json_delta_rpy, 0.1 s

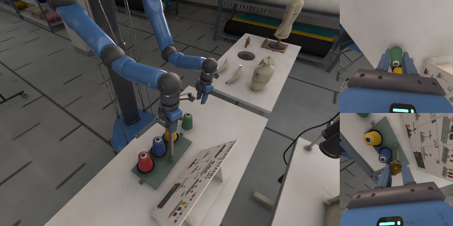R 709 -57 310, 0 0 -100, 100 2 0, 30. L 557 255 183, -1 -9 -100, 100 -9 0, 34. Base. Camera 1089 -301 884, -57 36 -74, 55 84 -1

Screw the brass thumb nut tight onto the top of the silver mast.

{"right": {"grip": 0.23}}
